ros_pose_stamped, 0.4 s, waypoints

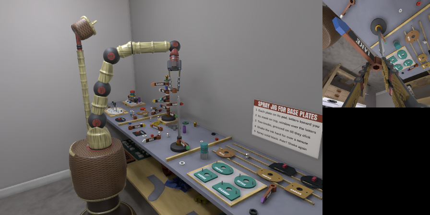R 538 -187 429, -16 -38 -91, 93 -37 -1, 30. Base. Camera 23 -1661 761, 26 92 -28, 96 -29 -5
pose: {position: {x: 0.5375, y: -0.1874, z: 0.4293}, orientation: {x: 0.810, y: 0.547, z: -0.177, w: 0.117}}
gripper: {position: 0.0304}
base: {forward: 0.0000, left: 0.0000, turn_left: 0.000}

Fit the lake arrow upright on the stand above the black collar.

pose: {position: {x: 0.5588, y: -0.1985, z: 0.4320}, orientation: {x: 0.825, y: 0.522, z: -0.184, w: 0.114}}
gripper: {position: 0.0214}
base: {forward: 0.0001, left: -0.0001, turn_left: 0.000}
